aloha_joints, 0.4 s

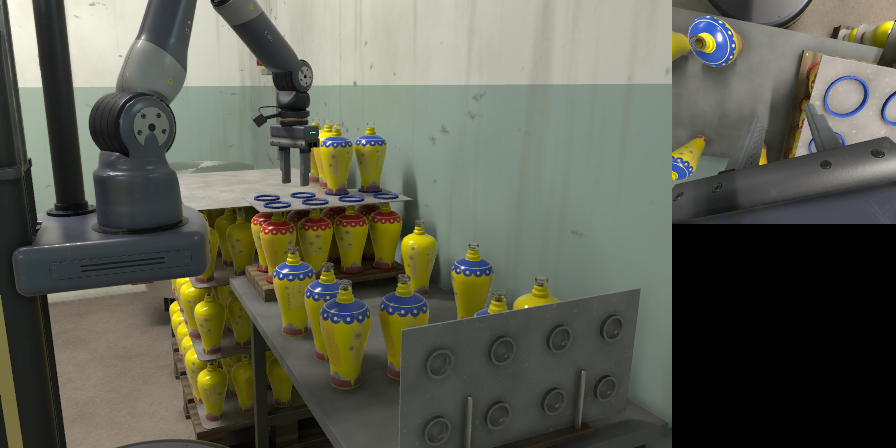R joints -27 29 103 0 48 0, 401 178 299, 0 1 -100, -45 89 0, 48. Torso joints 472. Base. Camera 25 -1059 504, 35 91 -23, 93 -36 -1
[-0.477, 0.514, 1.790, 0.006, 0.831, 0.002, 0.44, 0.472, 0.000, 0.000, 0.000]

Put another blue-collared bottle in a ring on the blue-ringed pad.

[-0.309, 0.525, 2.018, -0.003, 0.594, 0.010, 0.44, 0.472, 0.000, 0.000, 0.000]
